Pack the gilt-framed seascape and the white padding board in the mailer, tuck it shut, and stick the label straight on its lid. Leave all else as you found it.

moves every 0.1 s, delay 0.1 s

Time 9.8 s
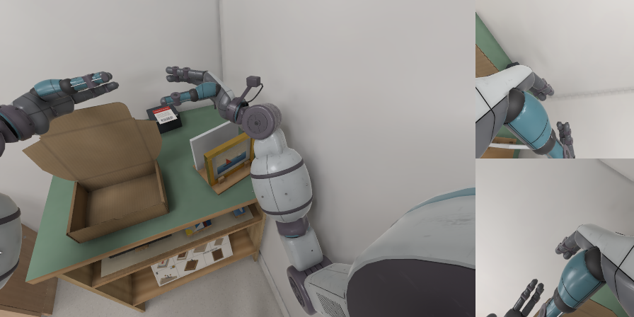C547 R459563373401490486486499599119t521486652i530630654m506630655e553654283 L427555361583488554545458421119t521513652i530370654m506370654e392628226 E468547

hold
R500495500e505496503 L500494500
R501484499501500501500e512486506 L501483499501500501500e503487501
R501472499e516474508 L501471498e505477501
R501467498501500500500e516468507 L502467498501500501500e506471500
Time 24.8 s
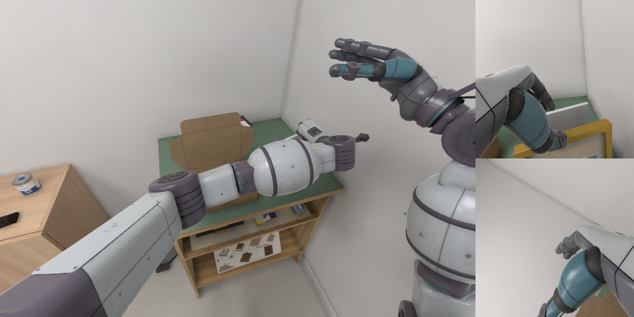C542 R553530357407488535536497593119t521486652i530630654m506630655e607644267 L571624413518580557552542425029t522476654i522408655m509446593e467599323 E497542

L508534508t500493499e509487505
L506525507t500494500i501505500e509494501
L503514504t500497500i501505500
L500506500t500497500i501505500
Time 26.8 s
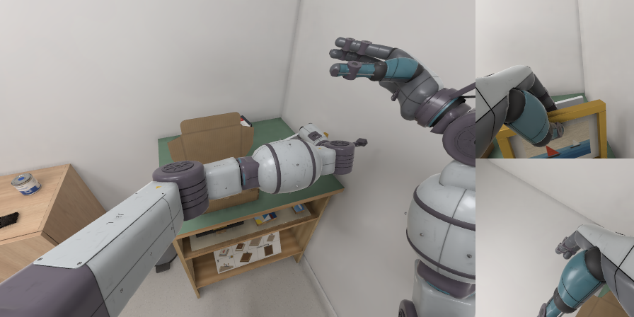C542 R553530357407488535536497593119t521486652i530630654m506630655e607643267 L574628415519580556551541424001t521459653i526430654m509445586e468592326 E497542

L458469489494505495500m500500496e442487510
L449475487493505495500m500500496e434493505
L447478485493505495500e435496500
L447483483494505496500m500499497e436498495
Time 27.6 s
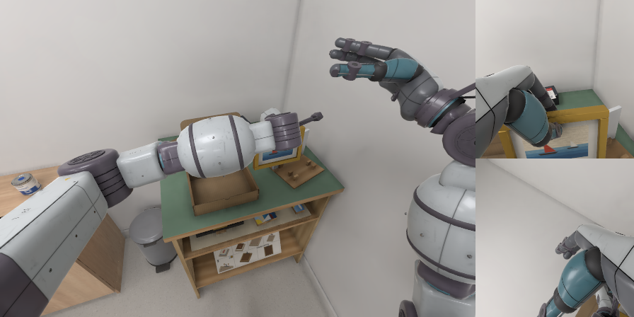C542 R553530357407488535536497593119t521486652i530630654m506630655e607643267 L537610403534584541545524414001t519459653i525431654m509444579e420586326 E497542

L444501484496504499500e440497476
L444505484496505499500e441497473
L444507485496505499500e442496469
L444512486496505499500e444496466
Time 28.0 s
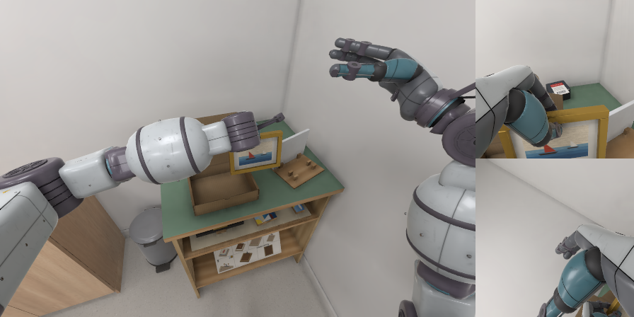C542 R553530357407488535536497593119t521486652i530630654m506630655e607644267 L511611395539586534539518410001t519459653i525431654m509444579e390585313 E497542

L445514488496506500500t508472490e447494463
L446518489496506500500e450493462
L450518490496505499500e456493463
L468513494497503499500
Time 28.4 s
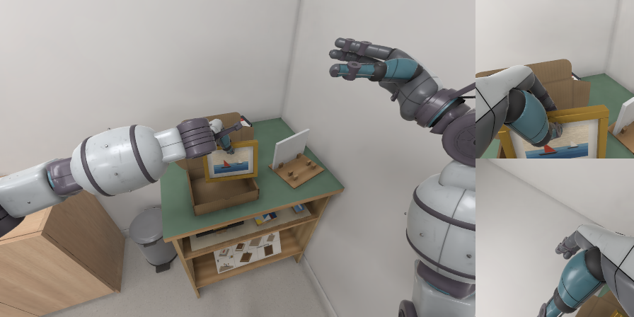C542 R553530357407488535536497593119t521486652i530630654m506630655e607644267 L489617390541587527532514406001t519459653i525431654m509444579e370583298 E497542

L488504498
L500500500
hold
hold
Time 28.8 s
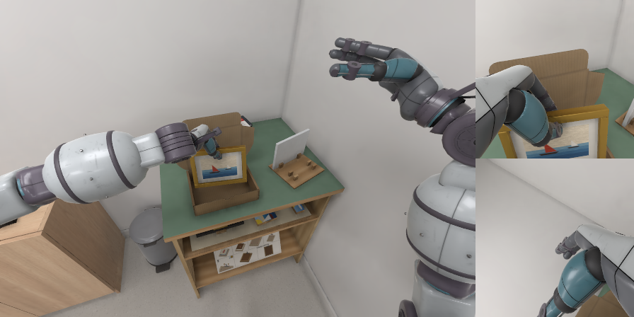C542 R553530357407489535536497593119t521486652i530630654m506630655e607643267 L484620388543587524530512405001t520459653i525431654m509444579e367582295 E497542

hold
Lt509472490i505525489
L499499499
hold
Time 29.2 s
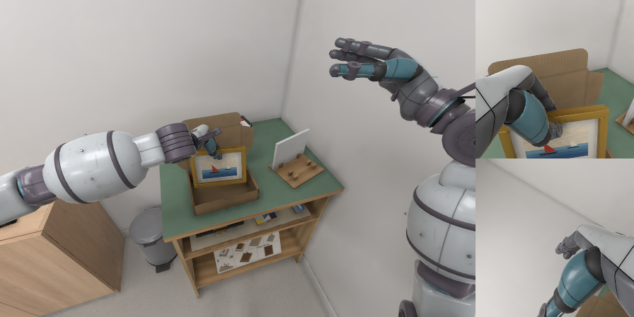C542 R553530357407489535536497593119t521486652i530630654m506630655e607643267 L484620388542587524530512405001t520459653i525431654m509444579e367582295 E497542

L500499500
hold
hold
L502508496498496500500
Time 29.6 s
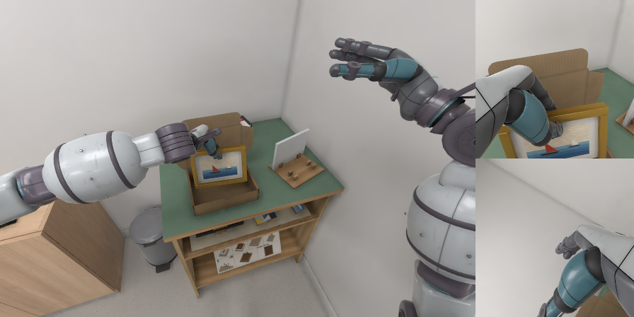C542 R553530357407488535536497593119t521486652i530630654m506630655e607643267 L484620388542587524530511405001t521458653i524430654m509444579e367582295 E497542

L505518492496492500500
L507524490496491500500
L506521491497492501500e511512505
L504519492497495501500e508509503
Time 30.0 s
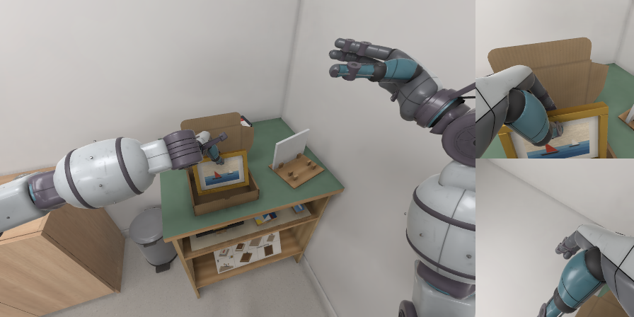C542 R553530357407489535536497593119t521486652i530630654m506630655e607644267 L485626386541588524538508408000t522458653i524430654m509444579e370587296 E497542

L502517494e505508500
L501517494499499500500e502508497
L501517494e501507497
L502516495e501507496
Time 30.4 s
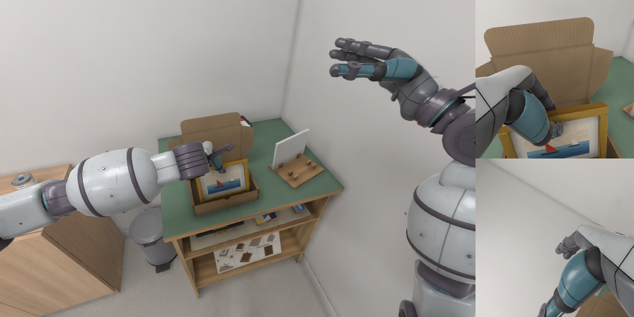C542 R553530357407489535536497593119t521486652i530630654m506630655e607643267 L486634383539589524542506410000t522458653i524430654m509444579e372591296 E497542

L502515495e501507496
L502508497
L500503498
hold
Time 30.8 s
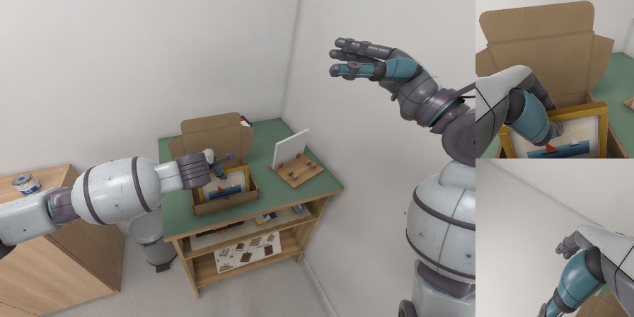C542 R553530357407488535536497593119t521486652i530630654m506630655e607644267 L487640381539589524543506410000t522457652i524430654m509444579e373593295 E497542

hold
L498503509494500498500t504480493i504520492
L495506517488501496500t501493498i501507498
L494510518484505496500t500501500i500499500
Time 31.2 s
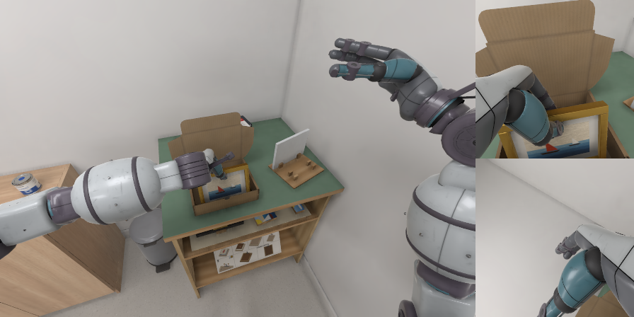C542 R553530357407488535536497593119t521486652i530630654m506630655e607644267 L487640382540589521543503410000t523457652i524430654m509444579e373593296 E497542

L494512515484509496500
L494515516484509495500t499502500e501488508
L494517516484506494500t499502500i500501499e505491510
L495519514484503494500t499504500i499499499
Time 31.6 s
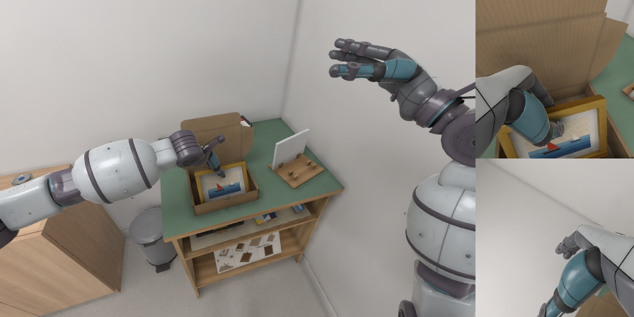C542 R553530357407489535536497593119t521486652i530630654m506630655e607644267 L485645388546589496533479408003t523459652i524427655m509444578e374588299 E497542

L496518511486501495500t499507500i499493499m500500503
L497518506491501497500t498512501i498487500m500500507
L499519502496500499500t499513500i498484500m500501509
L500520497501500500500t499512500i498485500m500501514
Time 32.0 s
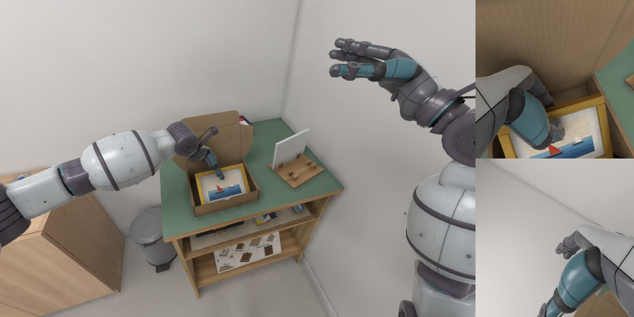C542 R553530357407489535536497593119t521486652i530630654m506630655e607643267 L483652392552583478528459413013t522466653i523420654m509444581e378588302 E497542

L501520495506500502500t500510500i498486499m500500511
L501521496510500503500t500510500i499486499m499499510
L500522499511499503500t501511501i500485499m499500508
L499520502509499502500t500512500i500484498e498509494
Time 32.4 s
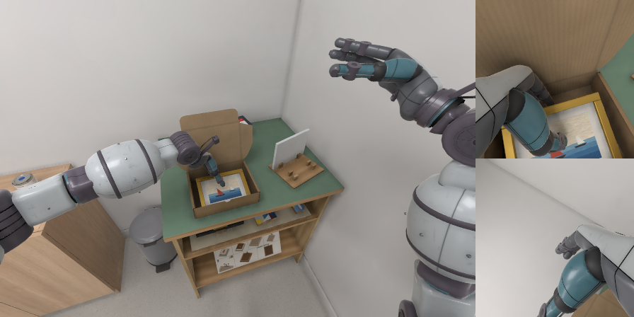C542 R553530357407488535536497593119t521486652i530630654m506630655e607644267 L483659392549585484529467410037t521479653i521401654m508444595e378592301 E497542

L499509505506499501500t500512500i501486499m500500504e499503497
Lt500512500i501485499m501501495
L500501500t500512500i501485499m501501493
Lt500512500i501485498
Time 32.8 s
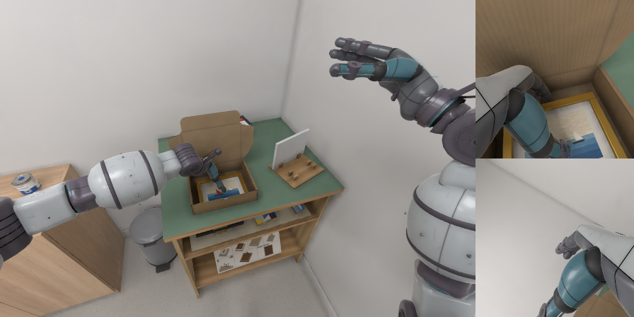C542 R553530357407488535536497593119t521486652i530630654m506630655e607643267 L483664393547588493530476408060t521494653i522383653m508444600e377595298 E497542

Lt500511500i500488499
Lt500506500i500490498
L499499501499501500500i499494498
L499486502496502499500i499498499
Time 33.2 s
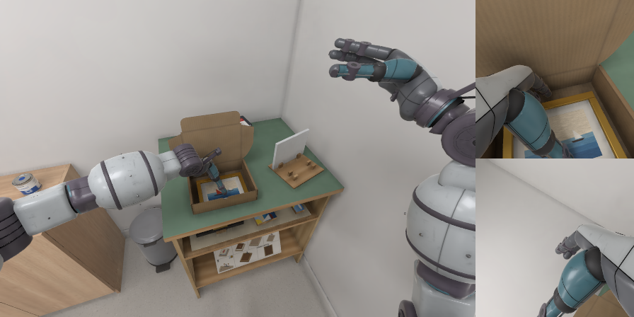C542 R553530357407488535536497593119t521486652i530630654m506630655e607644267 L483664393547588493530476408080t521508653i523370652m509446593e377595299 E497542

L500473502492503498500i499501500
L502473496491503497500i499503501
L505486486491502497500i499505502
L506498476491501498500i500507503
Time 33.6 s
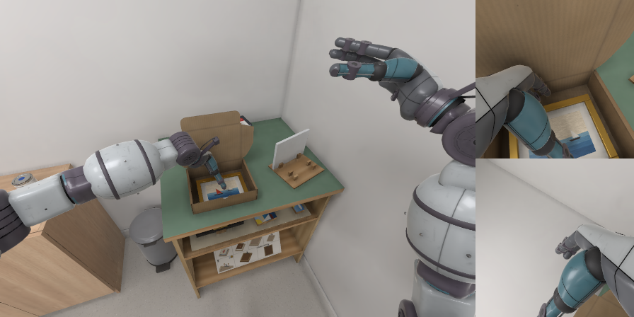C542 R553530357407488535536497593119t521486652i530630654m506630655e607644267 L483656393549586484527468409080t521507653i522369652m509446593e377590301 E497542

L507501474492500498500i500506502e496499498
L505508482e498501498
L503514493i500501500
L501510501
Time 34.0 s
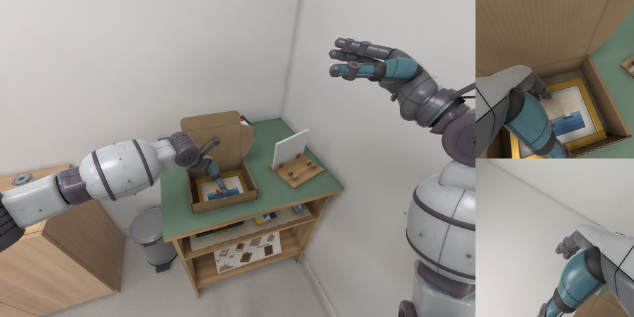C542 R553530357407488535536497593119t521486652i530630654m506630655e607644267 L486657383551582476526458413075t521507653i521378655m509446593e375590300 E497542

L499504505
L497504511502501501500i500494498
L495505518504501501500i500492498
L494505522506500502500i500490497
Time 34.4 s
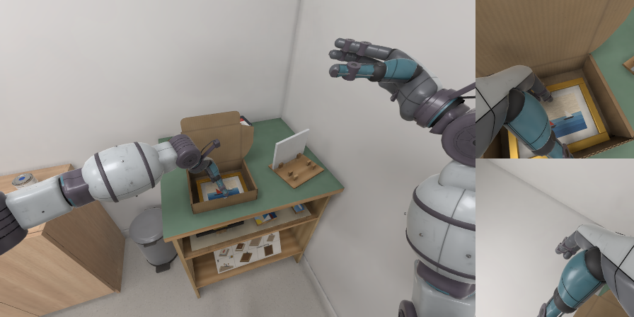C542 R553530357407488535536497593119t521486652i530630654m506630655e607644267 L485659385551583477525460412072t521508653i522384656m509446593e376591300 E497542

L494505521506499502500i500488496
L495505515505499501500i499489496
L497502508503500501500i499488496
L499493501503500501500i499488495
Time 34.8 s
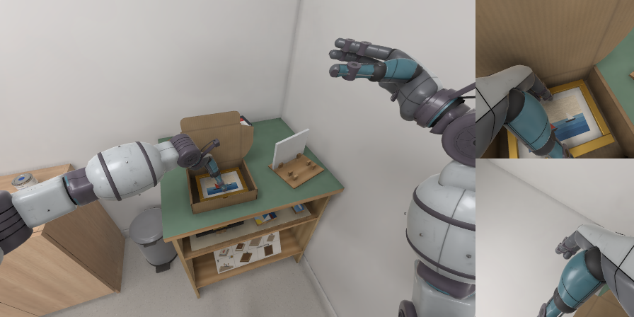C542 R553530357407488535536497593119t521486652i530630654m506630655e607644267 L483660393549586484526468409074t521508653i522382656m509446593e378592301 E497542

L501482496504500501500i499488495e493492499
L503471487507500502500i500490495e488489495
L505468479507500502500i500498499e487490493
L505479483505500501500i500504501
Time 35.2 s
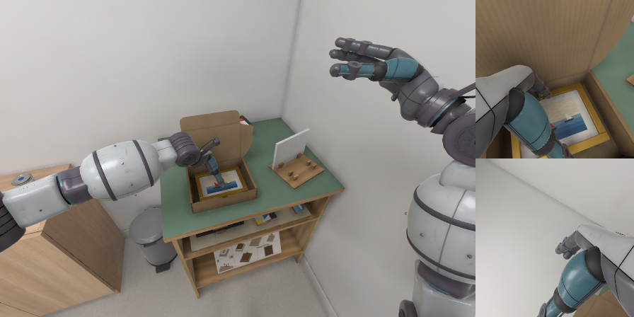C542 R553530357407488535536497593119t521486652i530630654m506630655e607643267 L483653391547588490527475407078t521508653i521372653m509446593e375589299 E497542

L502492493
hold
Li500502501
hold
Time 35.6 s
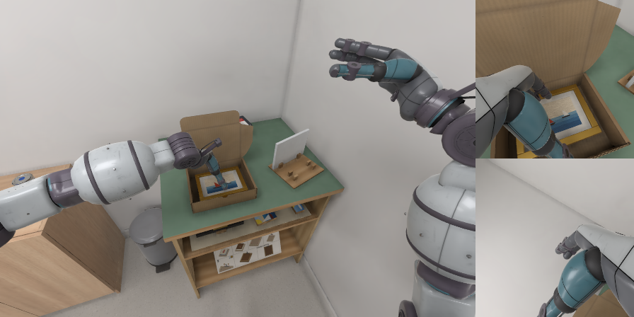C542 R553530357407488535536497593119t521486652i530630654m506630655e607644267 L485648387546588494527479406076t521507653i521376654m509446593e373588298 E497542

hold
L501500499
hold
hold
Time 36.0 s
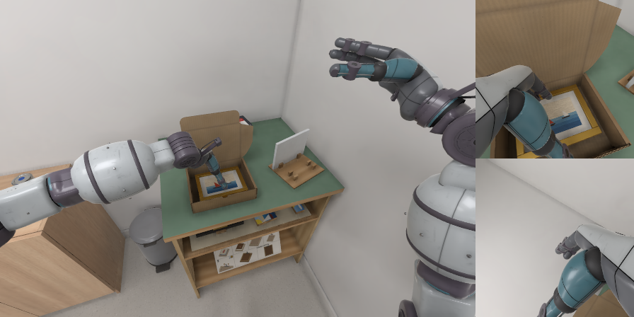C542 R553530357407488535536497593119t521486652i530630654m506630655e607643267 L485648387546588494527479406076t521507653i521377655m509446593e373588298 E497542

hold
hold
hold
L520491503504498502500t500497500i500503500
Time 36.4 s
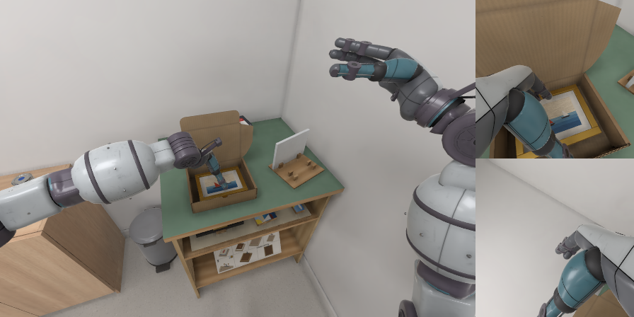C542 R553530357407488535536497593119t521486652i530630654m506630655e607643267 L485648387546588494527479406076t521507653i521377655m509446593e373588298 E497542

L540483506509496503500t500494500i500506500
L551478508511496503500t500491500i500509500e535507526
L550478511510495502500t500490500i500509500e537504527
L549478514510495502500t500490500i500510500e541503527
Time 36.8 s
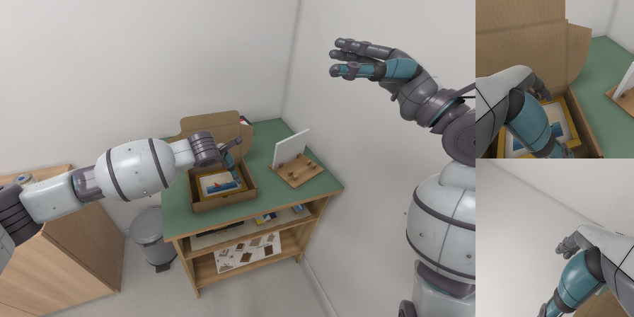C542 R553530357407488535536497593119t521486652i530630654m506630655e607643267 L500641390543590506532491406064t521500654i521385655m509446593e381591304 E497542

L547479515510496502500t500490500i500510500e544504525
L546480517510496502500t500490500i500510500e545502524
L545481520510495502500t500490500i500510500e547501523
L546483522510495502500t500491500i500510500e549500522
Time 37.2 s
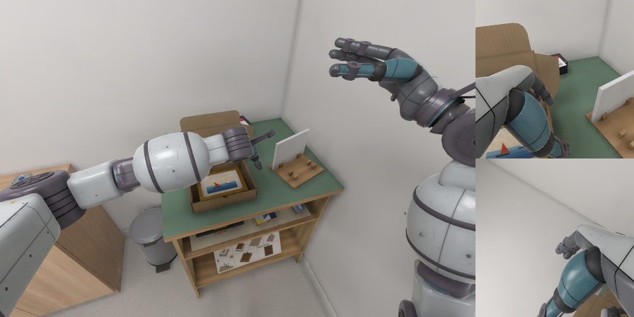C542 R553530357407489535536497593119t521486652i530630654m506630655e607643267 L519633398540589521538504408046t521488654i521397655m509446593e399592315 E497542

L545484524511495502500t500491500i501511500e550499520
L544487527511495502500t500491500i500505500e551499517
L543489528512495502500t500492500i501506500e552499515
L542492530513494502500t500498499i500506499m500500499e554499512
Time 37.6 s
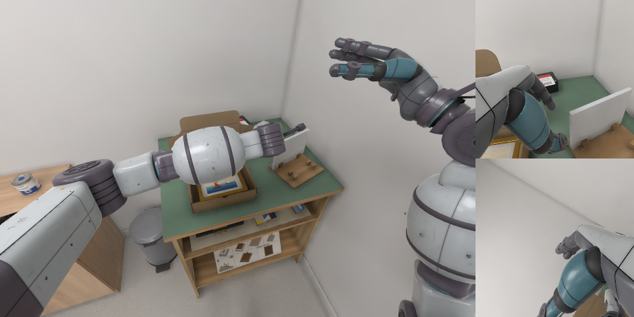C542 R553530357407488535536497593119t521486652i530630654m506630655e607644267 L537626410536586536544519412030t521477654i522407655m509446593e420591324 E497542

L542496532514493501500t501490498i502516497m500500497e556500509
L541498534515493501500t500499500i500501500m499500500e558499506
L537501532514494502500t500495500i500503500m499500500e556500503
L523501520510496502500t499503501i499492501m500500502
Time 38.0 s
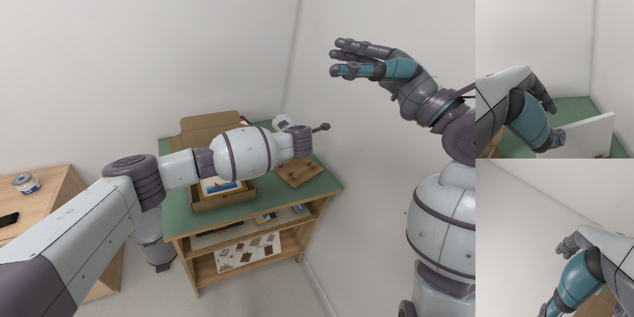C542 R553530357407489535536497593119t521486652i530630654m506630655e607643267 L554624424530578555551535421020t522471653i523416654m508446592e443590328 E497542

L508501507
hold
L498500500500500499500t500501500
L499501500
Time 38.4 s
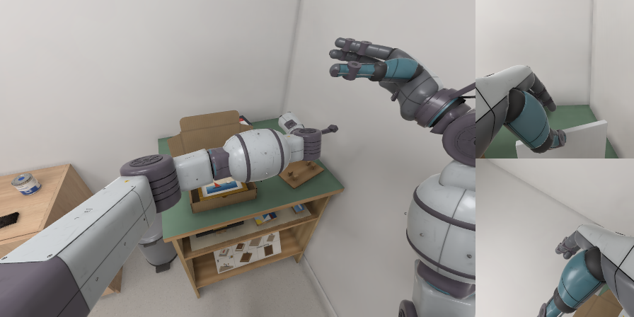C542 R553530357407488535536497593119t521486652i530630654m506630655e607643267 L558624428527575560552541425024t521473653i522411654m509446593e453590329 E497542

L502503501t500496500i500501500
L506515505t500494500i500504500
L509527510
L509531510500500499500t500495500i500504500e518509495
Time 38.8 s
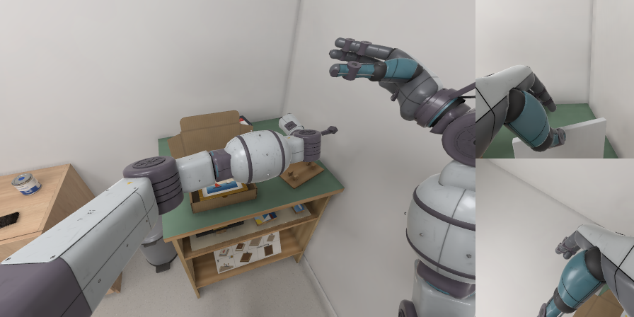C542 R553530357407488535536497593119t521486652i530630654m506630655e607643267 L560628429528575559552540425020t521469653i522412654m509446593e454591328 E497542

L508525509t500496500i500504500e515505496
L505513505t500496500
Lt500496500i501504500
Lt500496500i501504500
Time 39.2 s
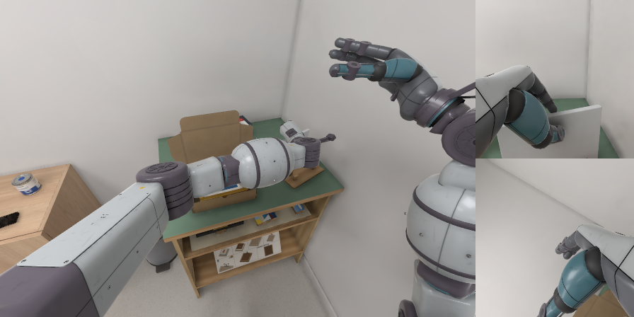C542 R553530357407488535536497593119t521486652i530630654m506630655e607644267 L562636432528575560552540425012t522464653i523417655m509446593e460594327 E497542

Lt500496500
Lt500496500i500504500
Lt500496500i500504500
Lt500501500
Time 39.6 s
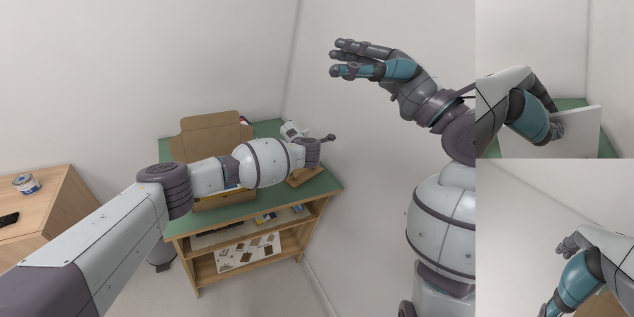C542 R553530357407488535536497593119t521486652i530630654m506630655e607644267 L562636432528575560552540425007t522460654i524421655m509445593e460594327 E497542

Li500504500
Li500504500
hold
Li501504501
